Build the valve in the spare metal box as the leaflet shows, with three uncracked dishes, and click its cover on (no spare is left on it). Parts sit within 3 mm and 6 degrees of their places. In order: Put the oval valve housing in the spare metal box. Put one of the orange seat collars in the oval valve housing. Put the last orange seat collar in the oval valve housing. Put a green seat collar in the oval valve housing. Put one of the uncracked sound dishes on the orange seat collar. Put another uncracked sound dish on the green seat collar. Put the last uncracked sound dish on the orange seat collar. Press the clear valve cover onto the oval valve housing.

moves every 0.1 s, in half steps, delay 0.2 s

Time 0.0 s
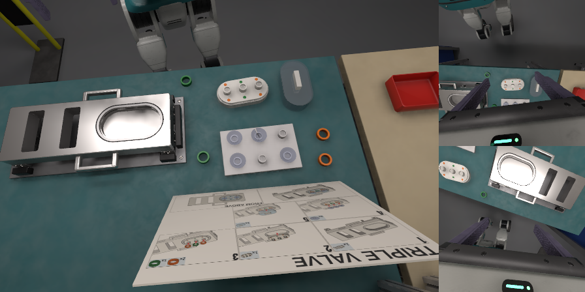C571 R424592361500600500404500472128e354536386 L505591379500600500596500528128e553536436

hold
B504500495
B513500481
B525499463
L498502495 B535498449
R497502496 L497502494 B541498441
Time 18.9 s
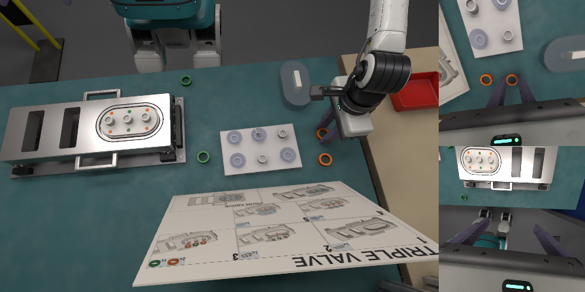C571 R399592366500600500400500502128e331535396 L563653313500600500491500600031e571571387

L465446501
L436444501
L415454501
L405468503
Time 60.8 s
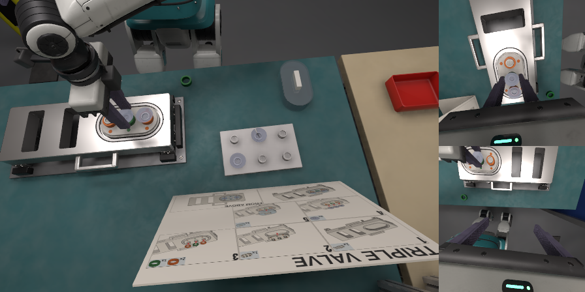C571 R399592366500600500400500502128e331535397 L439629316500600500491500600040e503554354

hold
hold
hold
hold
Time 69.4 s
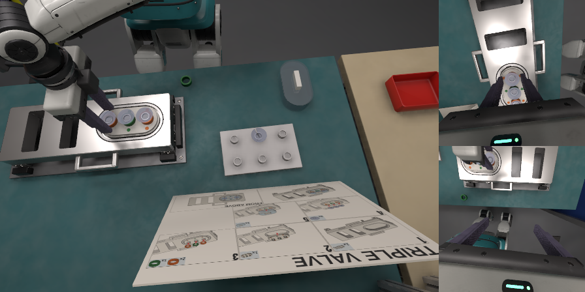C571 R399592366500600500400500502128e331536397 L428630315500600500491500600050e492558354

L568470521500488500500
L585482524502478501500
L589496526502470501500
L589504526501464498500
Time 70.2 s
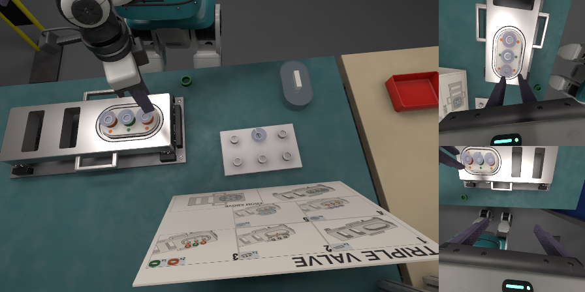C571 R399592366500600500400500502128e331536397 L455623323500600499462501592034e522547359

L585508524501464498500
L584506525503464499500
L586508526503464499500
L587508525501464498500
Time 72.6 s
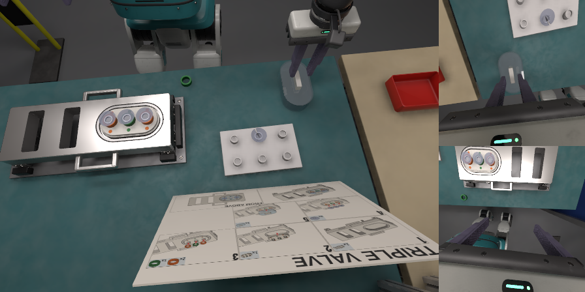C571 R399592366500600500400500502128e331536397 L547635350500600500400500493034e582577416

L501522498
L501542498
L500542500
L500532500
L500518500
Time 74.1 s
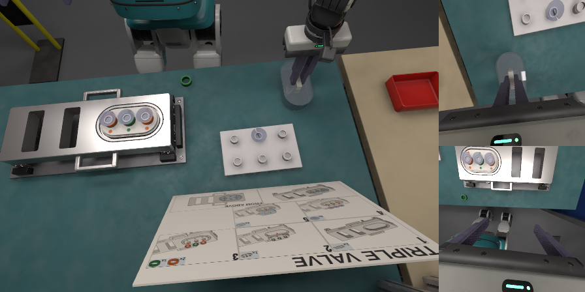C571 R399592366500600500400500502128e331536397 L548644350500600500400500493013e582578417

L496454498
L481432494500504500500
L461420488500508500500
L442430482500518500500
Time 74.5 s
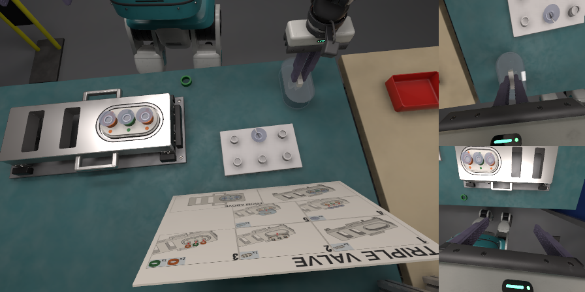C571 R399592366500600500400500502128e331536397 L547639350500600500400500493013e582578416

L427450479502530501500
L420468475502536501500
L420478472500536500500
L420484475499536502500e465456442
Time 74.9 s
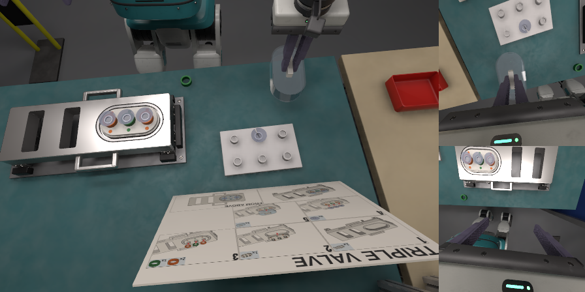C571 R399592366500600500400500502128e331536397 L535624346500600500400500507013e579568406

L419486474499538502500e462458445
L419488474499538502500e458466443
L419490474499536502500e454470443
L420488475499536502500
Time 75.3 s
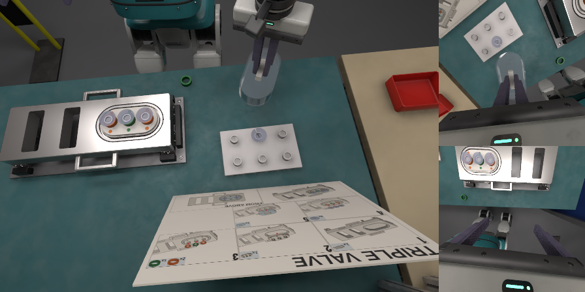C571 R399592366500600500400500502128e331535397 L517620340501600500406500535013e571558392

L420488475499536502500
L419488474499536502500
L419488474500538500500
L420486475500538500500
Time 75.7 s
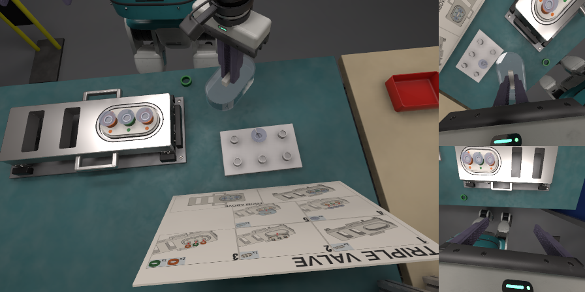C571 R399592366500600500400500502128e331535396 L499618335500600500420500560013e559552379

L420488475499536502500e435484460
L420488475499536502500
L419486474497536501500
L419488474497536501500
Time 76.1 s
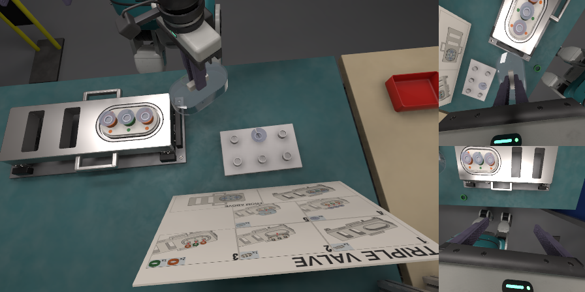C571 R399592366500600500400500502128e331535396 L481615329500600501440500580013e545548369

L420488475499536502500
L420490475499536502500
L420490472499536502500
L413496471500532500500
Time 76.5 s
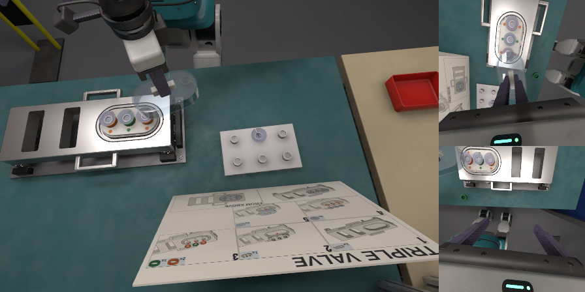C571 R399592366500600500400500502128e331535397 L463612324500600501465500594013e528548361

L412504473498526499500
L434520480497516501500
L459530487
L484526491
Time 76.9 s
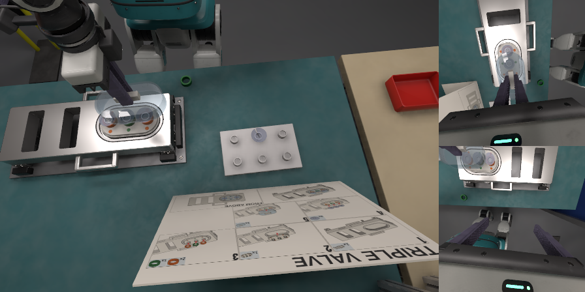C571 R399592366500600500400500502128e331535397 L444612318501600501489499599013e508550356

L495516497
L500508500
hold
hold
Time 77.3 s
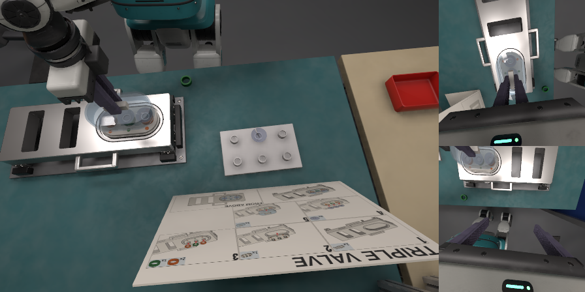C571 R399592366500600500400500502128e331536397 L439617316500600500491500600013e503553354

hold
hold
L500518500
L500536500
L502536501e502506496
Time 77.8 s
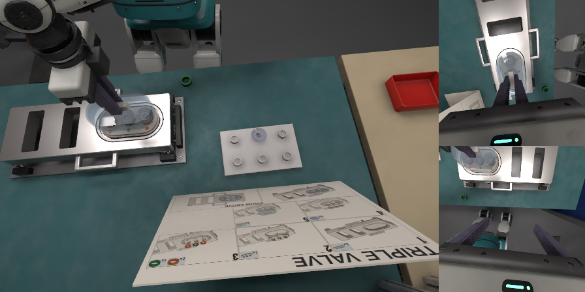C571 R399592366500600500400500502128e331536397 L439617316500600500491500600013e503554354

L502524501e501502498
L500518500
L500518500
L500518500
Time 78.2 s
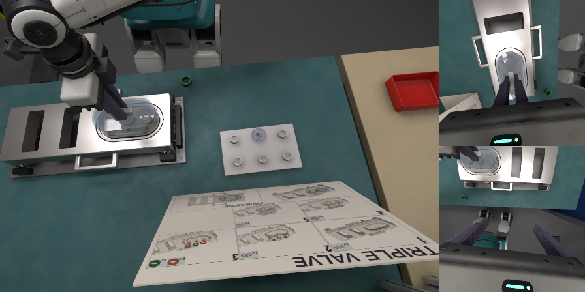C571 R399592366500600500400500502128e331536397 L439624316500600500491500600013e504555354

L500520500
L500522500
L500520500
L501512498
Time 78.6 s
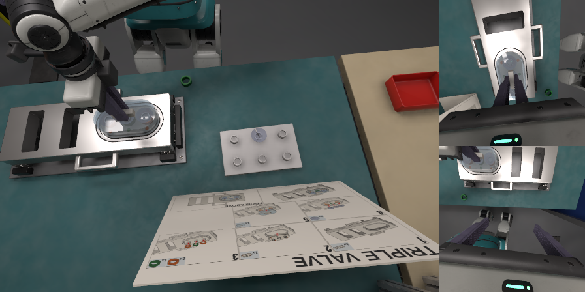C571 R399592366500600500400500502128e331535397 L439626316500600500491500600013e504556353

L501506498
L501498498
L500492500
L500490500
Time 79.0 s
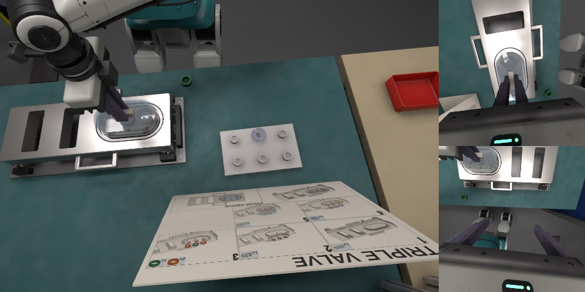C571 R399592366500600500400500502128e331536397 L439626316500600500491500600013e504556353

hold
hold
hold
hold
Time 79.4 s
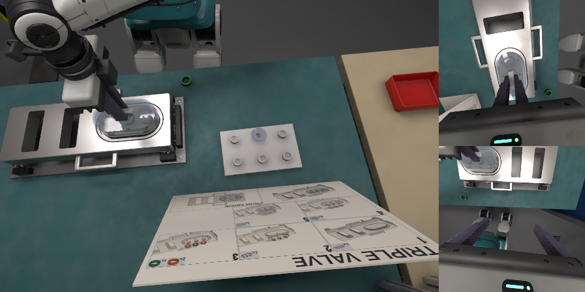C571 R399592366500600500400500502128e331536397 L439625316500600500491500600013e504556353

L500502500
L500506500500500500537
hold
hold
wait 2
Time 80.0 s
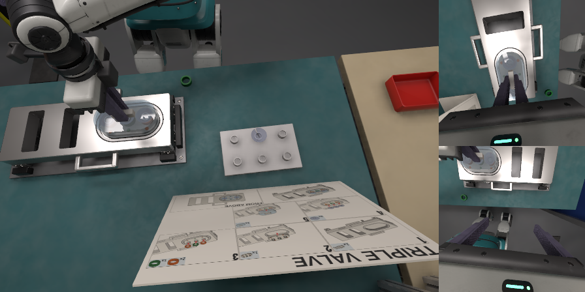C571 R399592366500600500400500502128e331536397 L439626316500600500491500600013e504556353

hold
L500498500
L502486501
L502470501
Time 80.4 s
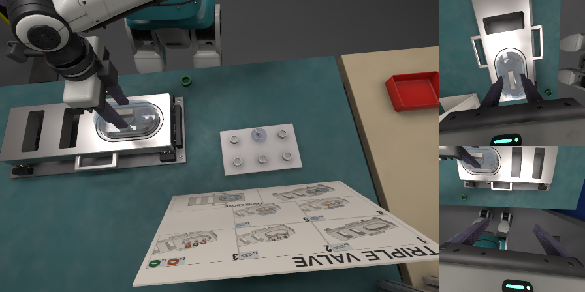C571 R399592366500600500400500502128e331536397 L439625316500600500491500600050e504556353

L501450503
L502434508
L515434531
L528442557
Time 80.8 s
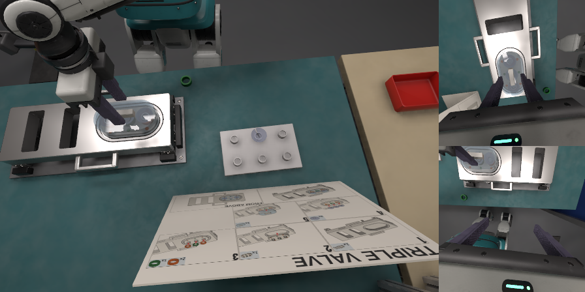C571 R399592366500600500400500502128e331536397 L439619316500600500491500600050e504554354

L537456570
L538470573
L529482559
L519488540
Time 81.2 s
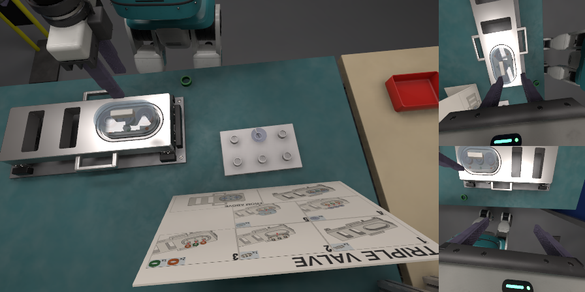C571 R399592366500600500400500502128e331536397 L444606327499600499491501600050e513546358

L510494519
hold
hold
L500502500
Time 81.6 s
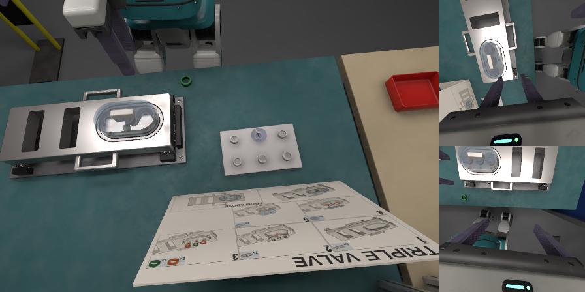C571 R399592366500600500400500502128e331536397 L449603336499600499491501600050e520543361

hold
hold
hold
hold
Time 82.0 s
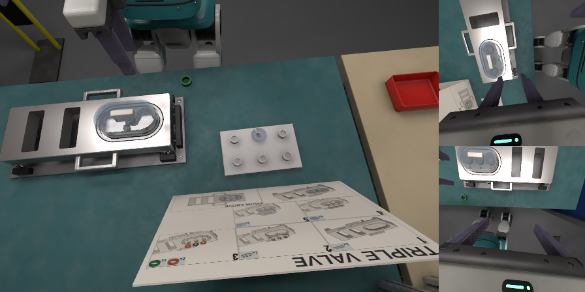C571 R399592366500600500400500502128e331536397 L449603336500600500491500600050e520543361

hold
hold
hold
hold
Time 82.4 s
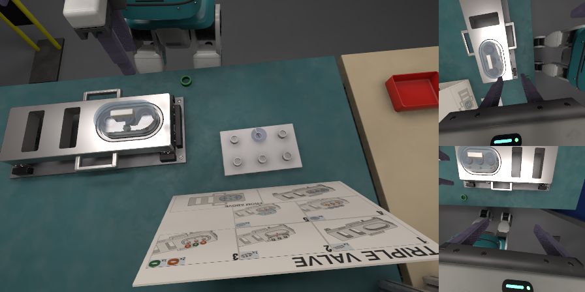C571 R399592366500600500400500502128e331536397 L449603336500600500491500600050e520543361

hold
hold
hold
hold
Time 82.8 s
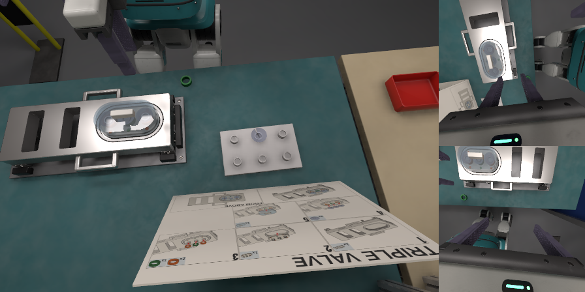C571 R399592366500600500400500502128e331536397 L449603336500600500491500600050e520543361

done
